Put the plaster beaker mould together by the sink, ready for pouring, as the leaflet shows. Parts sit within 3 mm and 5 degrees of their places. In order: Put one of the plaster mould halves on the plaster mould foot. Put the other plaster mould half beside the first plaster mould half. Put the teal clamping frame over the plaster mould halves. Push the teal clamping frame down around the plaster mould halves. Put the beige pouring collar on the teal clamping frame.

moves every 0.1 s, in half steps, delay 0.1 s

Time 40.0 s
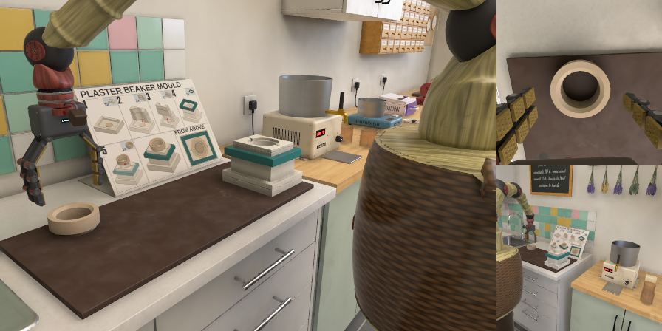C519 R406580434500600500561500579116e496455422

R508528502
R508548502498498500500
R504556502
R506548502
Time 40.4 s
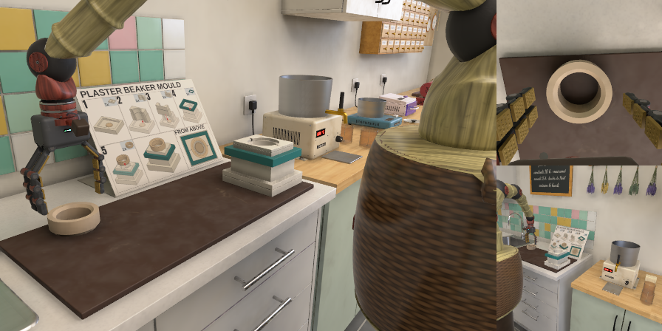C519 R406586434500600500561500579116e495459422

R504530502
R504510500
hold
hold
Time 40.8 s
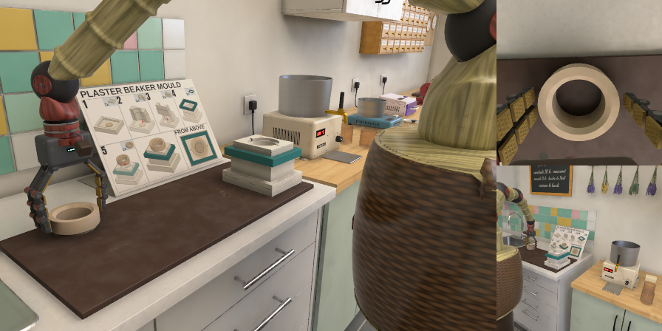C519 R407595434501600499561500580116e493465423

R504496502
R504496502500500500460
R502496502500500500460
R502496500500500502460
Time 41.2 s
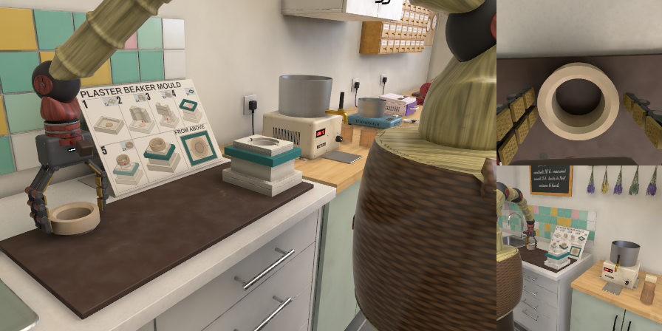C519 R407594434500600500561500580116e493464423

R504496500
R504496500500500500460
R504494502500500500460
R504496502500500500460
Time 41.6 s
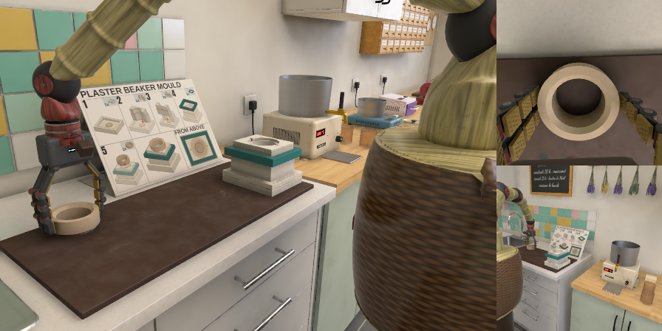C519 R407594434500600500561500580100e493464423

R504496502500500500490
R504496500500500500490
R504496500500500500490
R504494500
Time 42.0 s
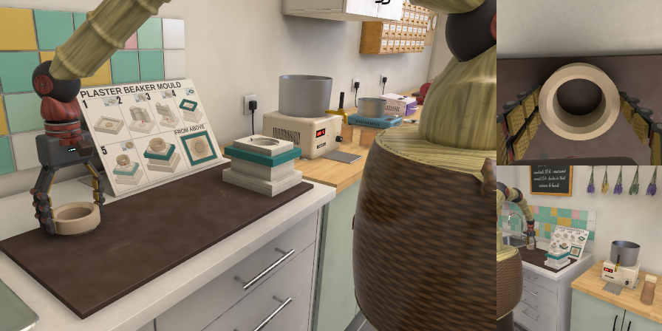C519 R407594434500600500561500580099e493464423

R504482502
R510468506
R531458523
R558460539
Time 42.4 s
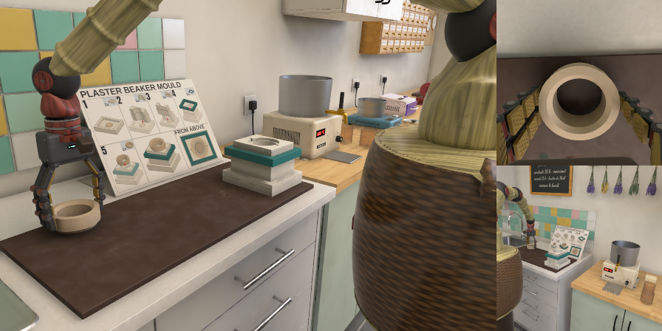C519 R407592435500600500561500580099e494462423

R581458558
R593458568
R598458571
R600460571
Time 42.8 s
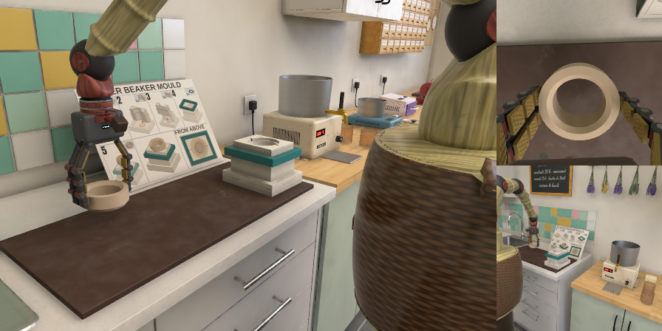C519 R423584446499600499561501580099e504447429

R600460571
R600460571
R600460571
R600460571
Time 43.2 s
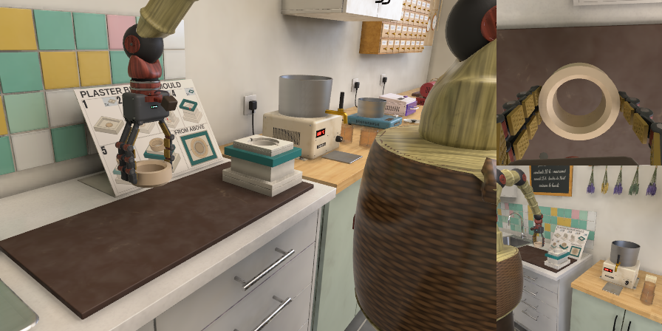C519 R444576461499600499561501580099e517434436

R600460571
R600460571
R600460571
R600458573
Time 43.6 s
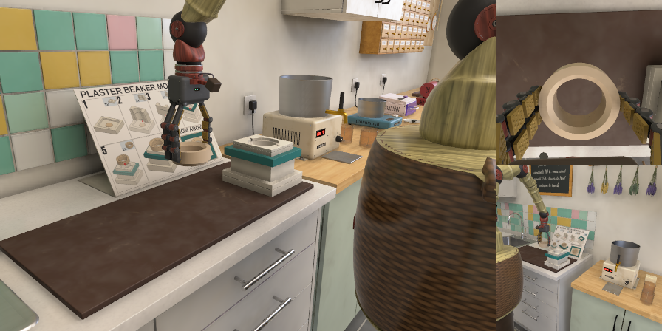C519 R463569474499600499560501580099e532423442

R600458573
R600460573502500498500
R598462571
R593464568
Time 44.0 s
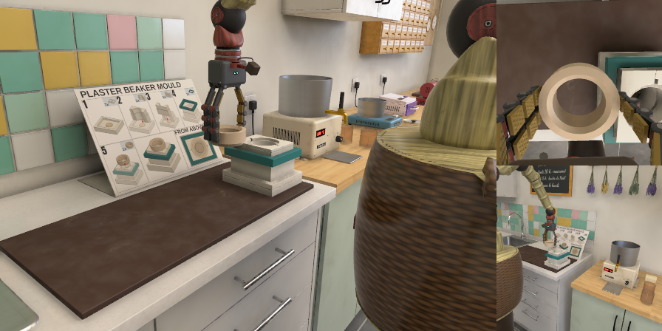C519 R487560492499600499560501580099e546415447

R579480556
R560500543
R533518524
R512526509
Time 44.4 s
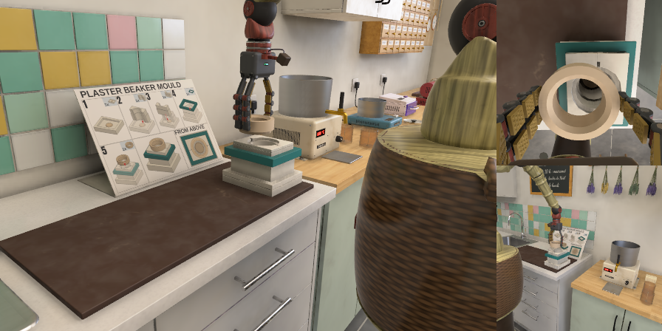C519 R504556504499600499561501580099e555412450

R502518502
hold
hold
hold
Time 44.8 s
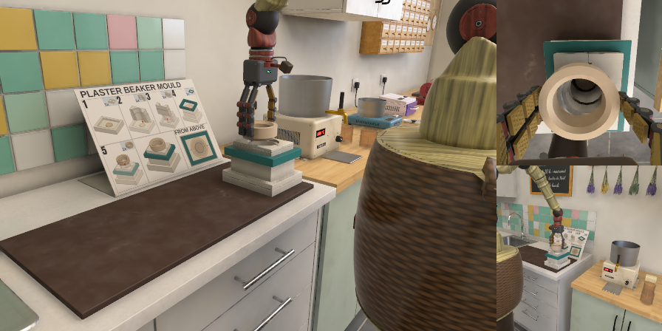C519 R505561506500600500561500580099e554414452

hold
hold
R498496498
hold
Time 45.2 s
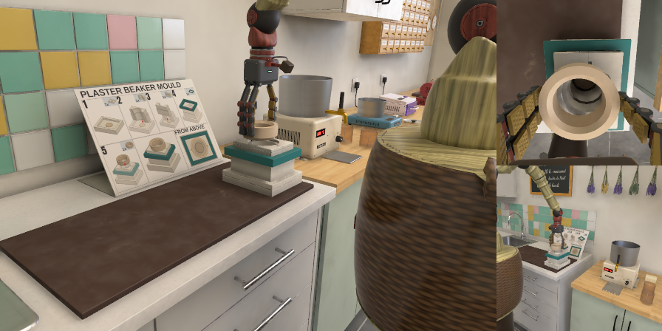C519 R505561505500600500561500580099e554414452

hold
hold
R510500502
R516506507
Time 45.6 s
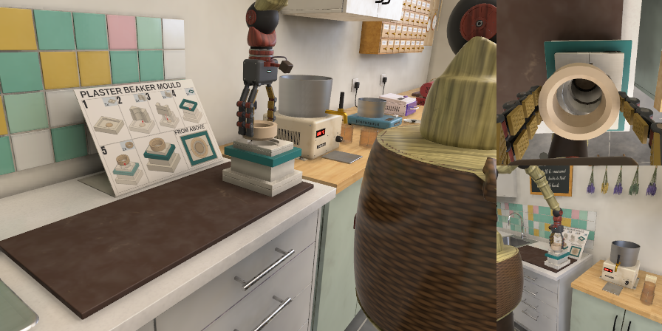C519 R505561505500600500561500580099e554414452

R518510509
R514512509500502500500
R508510504500506500500
R504506500502512500500
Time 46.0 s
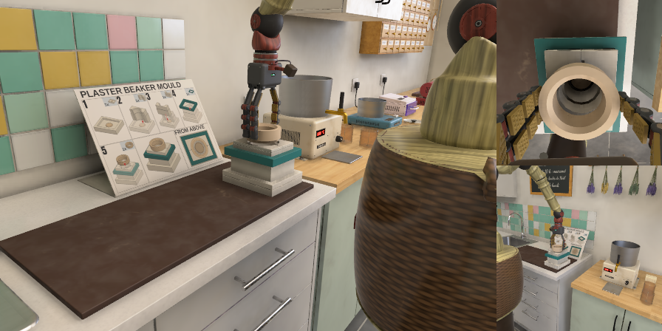C519 R508563507500600500561500579099e554416454

R502502498502518500500
R502500498500524500500
R500500498500528500500
R500502498500530500500
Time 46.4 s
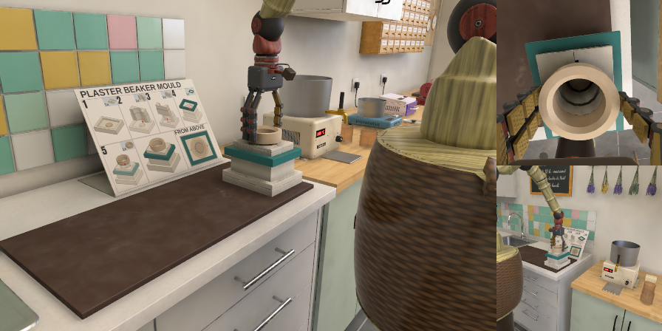C519 R508565507500600500569500573099e554416455

R500504498500530500500
R500502498500528502500
R502500498500522502500
R502500498500516500500
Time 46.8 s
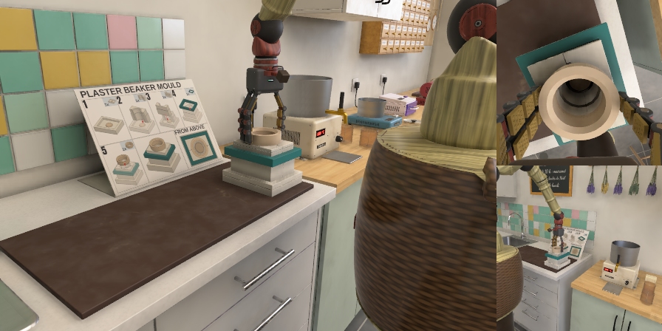C519 R508566507500600500585500553099e553417456

R500500498500508500500
hold
hold
R500500498500500500533
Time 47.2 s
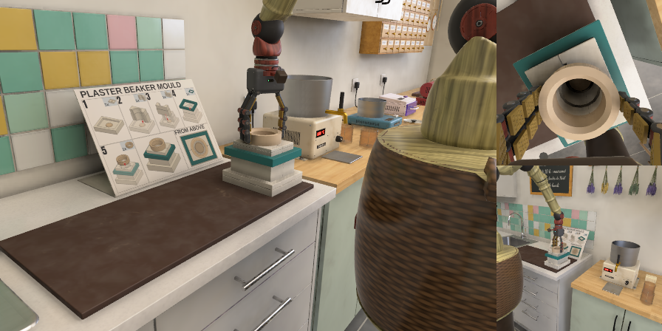C519 R508566507500600500588500547099e553417456

R500498498
hold
hold
hold
R504494498
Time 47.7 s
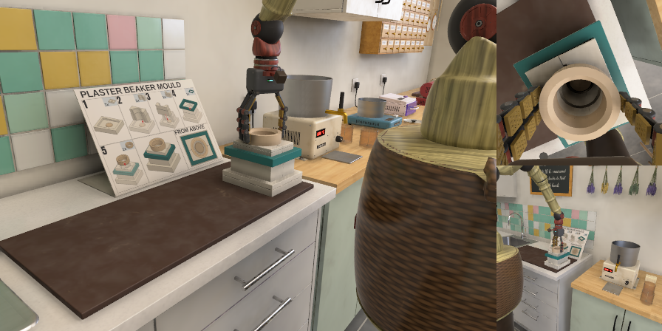C519 R508567508500600500588500547105e553417456

R504482498
R504464498
R502434498
R502406498
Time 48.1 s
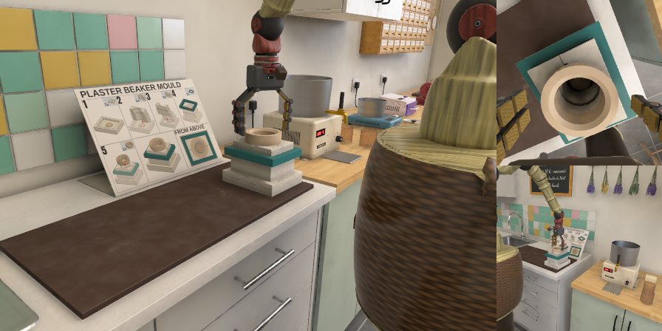C519 R508563508500600500588500547132e555415454

R502394498
R502400498
R500424498
R500452500
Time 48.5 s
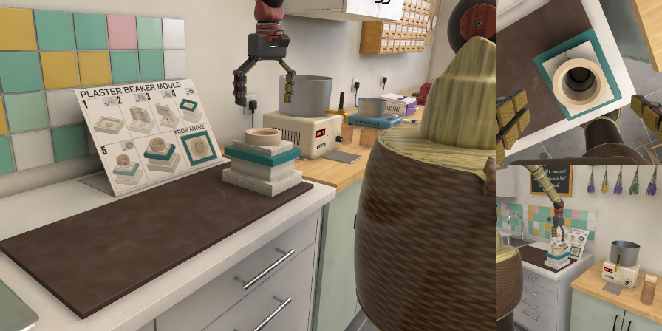C519 R509543507499600500588501547132e562406446

R500478500
hold
hold
hold
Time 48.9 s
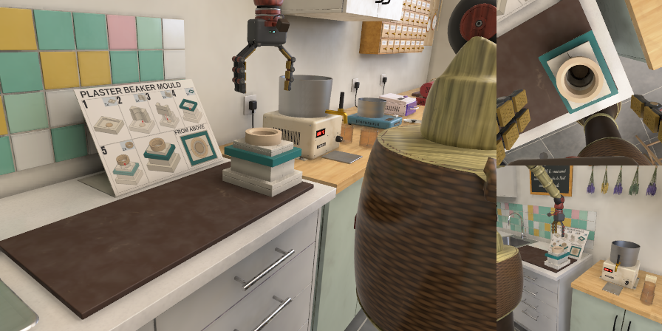C519 R508537508500600500588500547132e563404444

hold
hold
R504496498
R504496496
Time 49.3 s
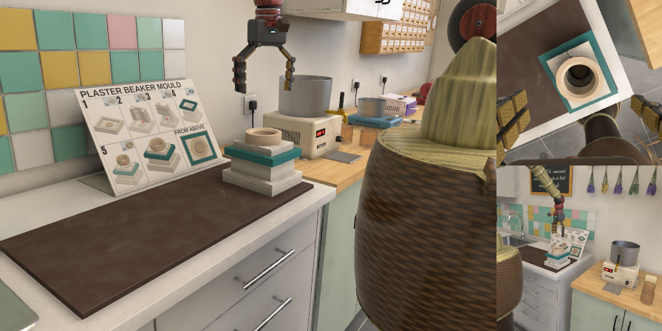C519 R508537507500600500588500547132e563404444

hold
hold
hold
hold
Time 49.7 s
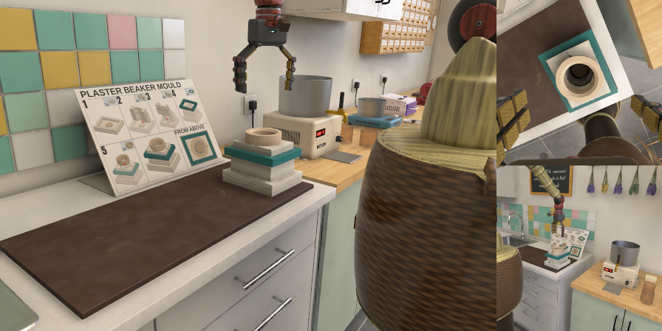C519 R509537507500600500588500547132e564404444

hold
hold
hold
hold
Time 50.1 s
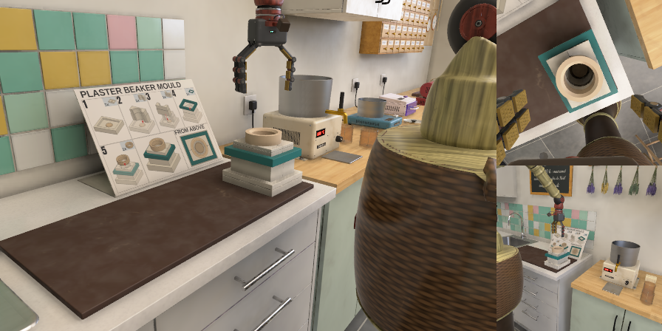C519 R508537507500600500588500547132e564404444

hold
hold
hold
hold
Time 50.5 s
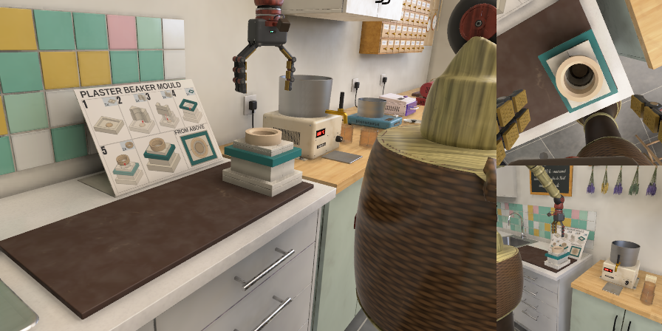C519 R508537507500600500588500547132e564404444

done
